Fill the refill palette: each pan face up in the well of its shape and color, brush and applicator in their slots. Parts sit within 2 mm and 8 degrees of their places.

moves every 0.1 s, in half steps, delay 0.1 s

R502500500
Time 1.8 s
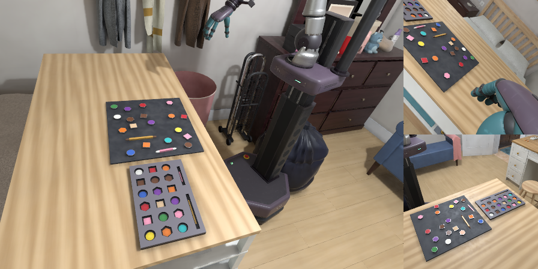C540 R535600553500600500417500444096t515488623i521606624m504606625r487607622l472604602e623498545

Rm500498500
Ri498500500m500481499r500489501l500498501
Ri496500500m500456485r500458494l502476507
Ri495500500m502446462r502437467l506446496
Rm502461457r503451448l507440468
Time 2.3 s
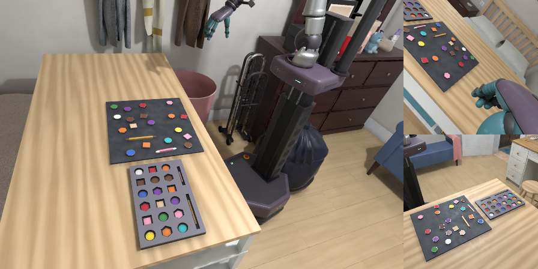C540 R535600553500600500417500444096t515488623i520606624m504592625r487598623l472602604e623498545

Ri498500500m502484471l505464455
Rl501491466
Rm500499494l500501485
Rm500500495r500501495
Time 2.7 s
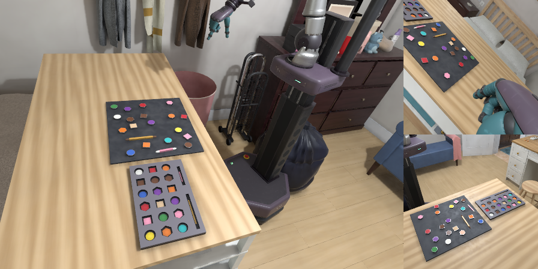C540 R535600553500600500417500444072t515488623i515605624m506543579r490539571l479538565e623498545

Rl500500497 B503502498
B509509493
B518518486
B527526479
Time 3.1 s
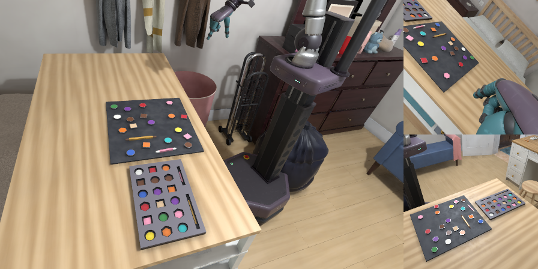C540 R535600553500600500417500444072t515488623i515606624m506543574r490540566l478539560e622498543

B535532473
B541537468
R498500498 B545541465
B547543464
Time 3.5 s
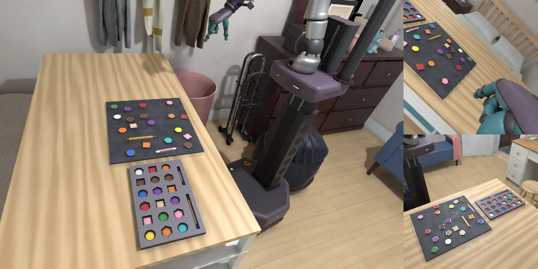C540 R531600542500600500413500451072t515488623i515606624m506543574r490540566l478539559e618498526

B547542464
B545540466
B540537469
B534532473
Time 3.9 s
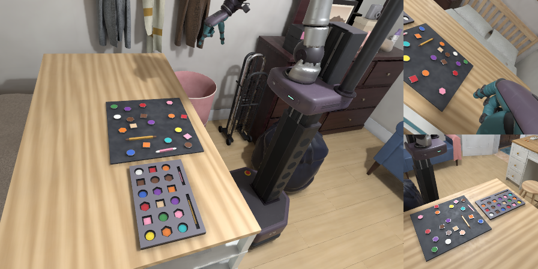C540 R525600528500600500408500461072t515488623i515606624m506543574r490540566l478539559e610498503

B527525478
B519517485
B509509493
hold
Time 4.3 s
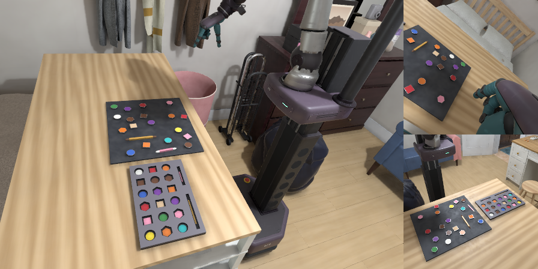C540 R520600520500600500406500467072t515488623i515606624m506543574r490540566l478539559e603498490

hold
hold
hold
hold
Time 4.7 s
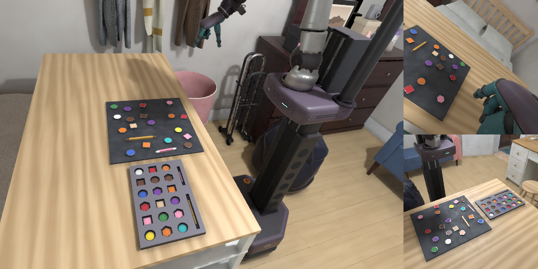C540 R521600520500600500405500467072t515488623i515606624m506543574r490540566l478539559e603498489

hold
hold
R501500496t500501500i500499500
R498502472500496500500t500512502i500489502
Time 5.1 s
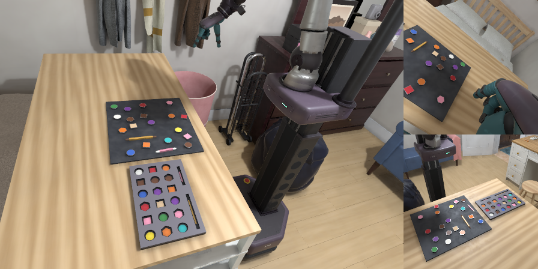C540 R520600520500600500406500467072t515488623i515605624m506543574r490540566l478539559e603498489

R494508440500490500500t500513501i500487501
R490526412500486500500t500514501i500485501
R487544398500486500500t500511500i500488500
R486560393500486500500t500511500i500488500
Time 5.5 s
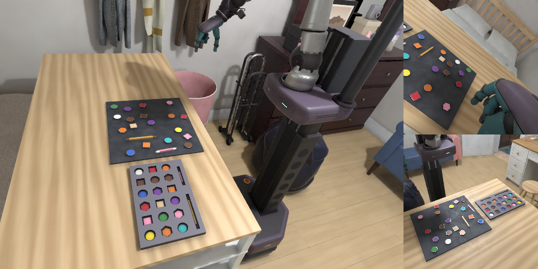C540 R519602510500600500408500462048t515503625i515589626m506543574r490540566l478539559e603498487

R488568392500486500500t500512500i500489500
R489572394500484500500t500505500i500496500
R489574396500484500500t501518497i501484497m500500498r500501498l501501498
R488578400500486502500t500502500i500498500m500500501r500501500l501500500
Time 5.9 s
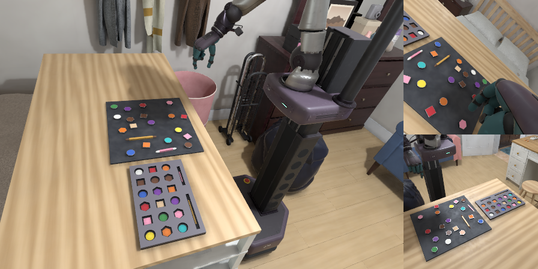C540 R516614491501600500411501454031t515515625i515577625m506543574r490540566l478539559e599499490

R488580402500486502500t500502500i500497500m500500501
R491582404500486500500t499495501i499506501r500500501l500500501
R491584404500486500500
R489586406500484500500
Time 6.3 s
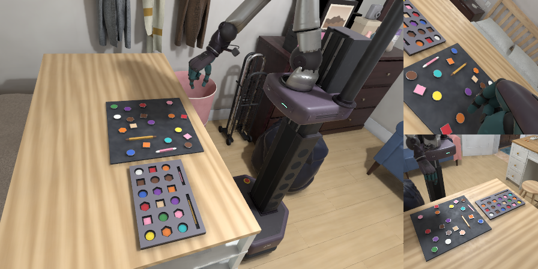C540 R514628474501600501416501447025t515519624i515574625m506543574r490541566l479539559e588504499

R489586408498484500500t500499500
R488586411498486502500
R488588413498486502500
R489592417498486502500
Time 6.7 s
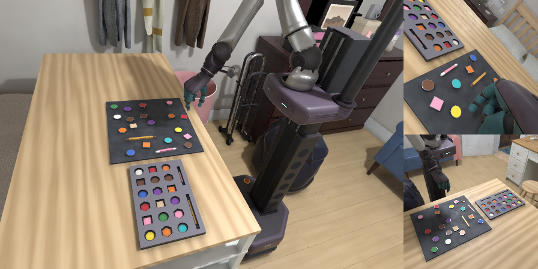C540 R512644458501600500421501439027t515518625i515576625m506543574r490541566l479539559e571523520

R492592420500486502500
R495582436500486502500
R497564456500486502500
R500538478e474552503
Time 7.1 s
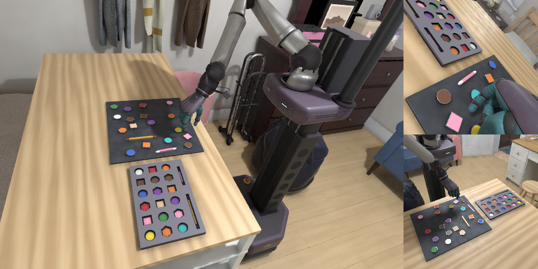C540 R510659445500600500426501432027t515518625i515576625m506543574r490541566l479539559e555547528

Re488528502
R502504498
R502500500
hold
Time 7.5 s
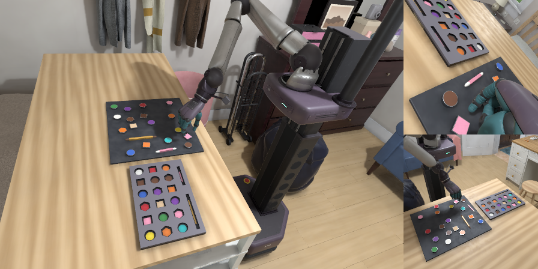C540 R510663443500600500429500430027t515518625i515576625m506543574r490541566l479539559e551554528

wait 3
R504496501
hold
hold
R502498500
